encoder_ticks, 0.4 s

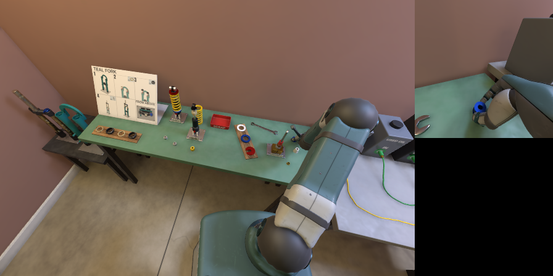R joints 32 55 101 -22 43, 615 -312 20, 44 20 -87, 42 -91 0, 13, tips 15 27 124, 15 66 125, 6 44 63. Torso joints 655. Base. Camera 14 176 798, 60 3 -80, 4 -100 0
2417,2673,3198,1798,2534,13,15,27,124,15,66,125,6,44,63,655,0,0,2048

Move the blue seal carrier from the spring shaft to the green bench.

2417,2673,3198,1798,2534,25,15,19,124,15,74,125,6,44,70,655,0,0,2048
